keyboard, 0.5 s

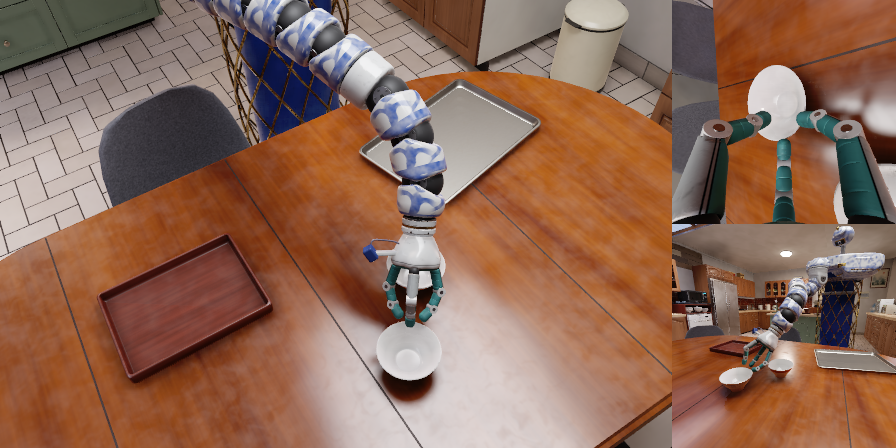R 69 941 557, -11 75 -65, 13 66 74, 34, tips 0 -25 147, 22 13 146, -22 12 146. Camera 1027, -5 77 64, 100 7 0

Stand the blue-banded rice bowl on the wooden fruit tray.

> a4 f46 s16 x17 thumb 0 11 0 index -7 -5 -1 middle 7 -5 -1
